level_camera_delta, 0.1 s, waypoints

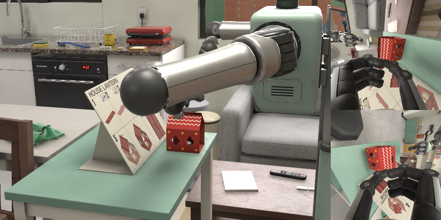R 123 409 1724, -23 54 -81, -16 -84 -52, 0, tips 0 0 145, 23 11 108, 0 11 108, -23 11 108. L 44 410 1438, 24 54 80, -15 84 -52, 0, tips 0 0 145, 23 -11 108, 0 -11 108, -23 -11 108. Base. Camera 597, -1 27 96, 100 2 0

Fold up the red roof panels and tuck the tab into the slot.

done
